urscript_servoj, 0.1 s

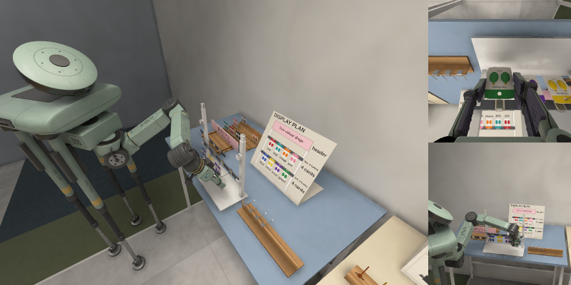R joints -50 115 83 110 95 100 71, 750 28 123, 35 42 -84, -77 64 0, 51. Torso joints 600. Base. Camera 975 -492 747, -32 73 -60, 93 36 -7
servoj([-0.8675, 2.0116, 1.4439, 1.9112, 1.6602, 1.7421, 1.2376])
rq_move(147)
set_torso([0.600])
set_base([0.000, 0.000, 0.0000])

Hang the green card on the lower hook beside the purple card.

servoj([-0.8709, 2.0132, 1.4426, 1.8992, 1.6616, 1.7399, 1.2522])
rq_move(159)
